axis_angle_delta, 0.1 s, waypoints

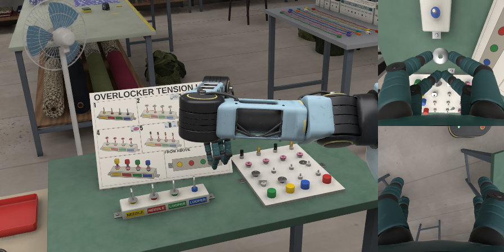R 360 -307 279, 0 0 -100, 0 100 0, 112, tips 19 -66 131, 19 66 131, -19 66 131, -19 -66 131. L 364 474 112, 0 0 -100, 95 30 0, 21, tips 19 18 131, 19 -20 131, -19 -5 131, -19 7 131. Base. Camera -801 492 770, 90 5 -42, 3 -100 -5

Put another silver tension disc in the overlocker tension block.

right position: 0.0 0.0 0.0; rotation: -0.34 -0.94 0.00 0.1
left position: -2.5 4.9 -0.8; rotation: 0.60 0.49 0.63 0.3; gripper: 0.7; thumb: 0.0 -0.4 -0.1; index: 0.0 0.6 -0.2; middle: 0.0 0.6 -0.3; ring: 0.0 -0.6 -0.3
base: 0.0 0.0 0.0
